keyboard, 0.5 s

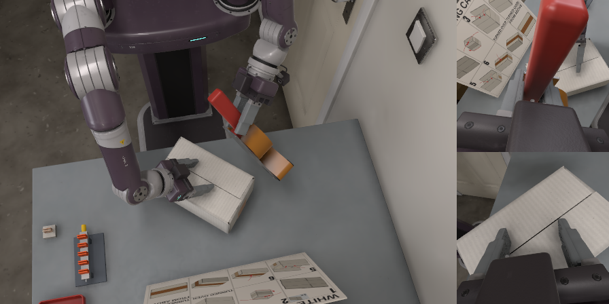R -59 1092 437, 65 66 39, 51 0 -86, 71. L 32 899 481, -38 63 -68, -52 46 72, 26. Base. Camera 1205, 1 91 42, 100 -1 0

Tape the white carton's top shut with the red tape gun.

L> a113 r18 w33 i8 q13 j27 x26
